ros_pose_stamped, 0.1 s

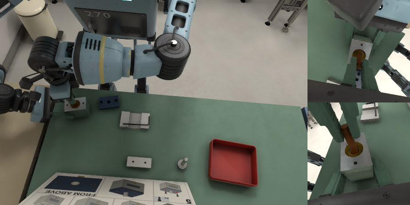R 451 -106 31, -19 80 -57, 97 24 0, 48. L 445 -84 103, 2 2 -100, -97 -23 -2, 11. Base. Camera 768 176 740, -46 1 -89, -7 100 5
right_pose: {position: {x: 0.4511, y: -0.1063, z: 0.0313}, orientation: {x: -0.548, y: -0.697, z: -0.286, w: 0.363}}
right_gripper: {position: 0.0479}
left_pose: {position: {x: 0.4453, y: -0.0840, z: 0.1027}, orientation: {x: -0.785, y: 0.619, z: -0.002, w: 0.012}}
left_gripper: {position: 0.0110}
base: {forward: 0.0000, left: 0.0000, turn_left: 0.000}

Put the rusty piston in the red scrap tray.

right_pose: {position: {x: 0.4511, y: -0.1063, z: 0.0313}, orientation: {x: -0.548, y: -0.697, z: -0.287, w: 0.362}}
right_gripper: {position: 0.0380}
left_pose: {position: {x: 0.4455, y: -0.0824, z: 0.1436}, orientation: {x: -0.785, y: 0.619, z: -0.002, w: 0.012}}
left_gripper: {position: 0.0000}
